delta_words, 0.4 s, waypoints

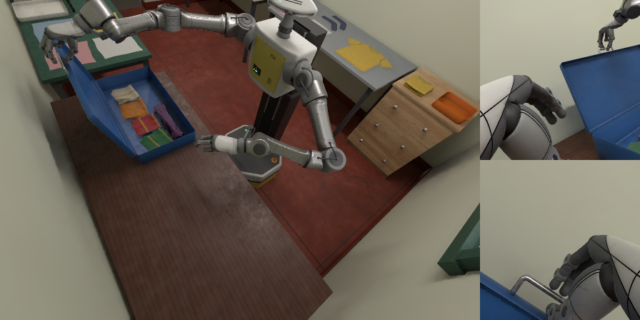R -606 575 752, -40 87 -28, -71 -49 -51, 18, tips 16 33 134, 26 67 135, 7 67 135, -11 43 71. L -44 752 537, -66 72 22, 75 62 24, 59, tips 12 -13 134, 26 -88 135, 7 -89 135, -11 -43 72. Base. Camera 1776, 12 84 53, 99 -14 0

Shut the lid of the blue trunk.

R left 1 down 2 tipaway 0 close 2t500501501i500499500m500498500r499500500 L open 1t500499500i500501500m500501500r500500500 B500500500
